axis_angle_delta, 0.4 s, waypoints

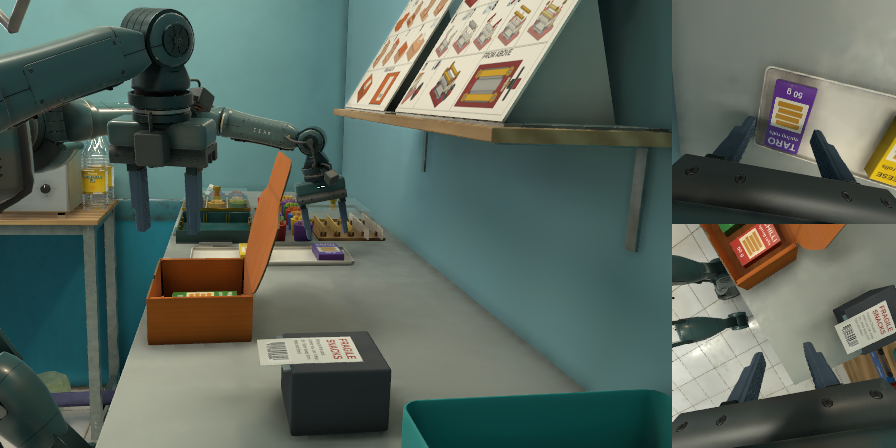R 450 -200 213, -1 14 -99, 100 -1 -1, 50. L 572 509 65, 19 5 -98, -95 -24 -19, 72. Base. Camera 706 -924 361, -8 98 -19, 100 9 4

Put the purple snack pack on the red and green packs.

right position: 0.0 0.0 0.0
left position: 0.3 0.2 -4.2; rotation: -0.23 0.97 0.04 11.4
base: 0.0 0.0 0.0
